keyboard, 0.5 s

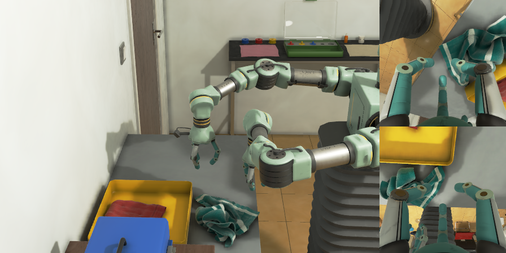R 23 925 1562, 0 100 0, 52 0 85, 53, tips 0 -35 147, 30 18 147, -30 17 147. L 206 954 1453, 1 100 0, -47 1 -88, 40, tips 0 28 146, 24 -14 146, -24 -14 146. Base. Camera 1891, -1 45 89, 100 2 0

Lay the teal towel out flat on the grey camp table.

R> x1 L> a4 f58 w4 e3 z3
